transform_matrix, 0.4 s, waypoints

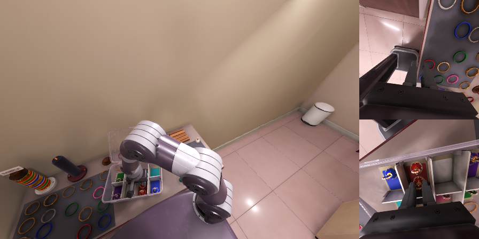R 317 51 892, 0 0 -100, 30 95 0, 19. L 181 399 989, -1 -1 -100, 100 0 -1, 16. Base. Camera 15 -34 1615, 64 -32 -70, -44 -90 0
right matrix: -0.954 0.300 0.001 0.317 0.300 0.954 -0.003 0.051 -0.001 -0.002 -1.000 0.892; gripper: 0.019
left matrix: -0.002 1.000 -0.005 0.181 1.000 0.002 -0.009 0.399 -0.009 -0.005 -1.000 0.989; gripper: 0.016
base: 0.000 0.000 0.000

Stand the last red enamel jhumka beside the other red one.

right matrix: -0.956 0.295 -0.003 0.317 0.295 0.956 -0.007 0.051 0.001 -0.007 -1.000 0.890; gripper: 0.030
left matrix: 0.011 1.000 -0.002 0.181 1.000 -0.011 -0.008 0.398 -0.008 -0.002 -1.000 0.990
base: 0.000 0.000 -0.001
